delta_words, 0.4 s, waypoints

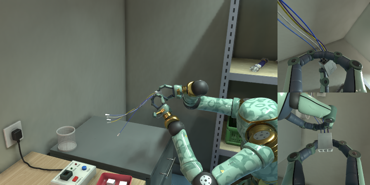R 91 379 1031, -98 17 10, -18 -97 -14, 14, tips 0 -11 95, 0 14 95. L 64 383 1018, -54 -65 54, 47 -76 -44, 0, tips 0 5 85, 0 -3 85. Camera 689, 0 34 94, 100 -1 0

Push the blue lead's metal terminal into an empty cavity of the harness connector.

R left 1 close 14t500530476i500460463 L right 4 up 1 away 1 tipaway 0t500498498i500505497
